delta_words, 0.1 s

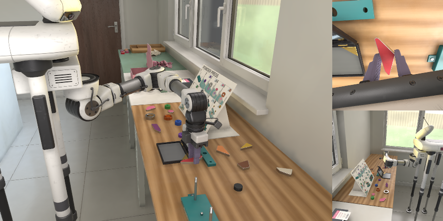R 102 550 878, 0 100 0, 39 0 -92, 30. Base. Camera 617, 0 38 93, 100 0 0

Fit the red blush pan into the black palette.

R left 27 up 7 away 50 ccw 7 close 6 B500500500
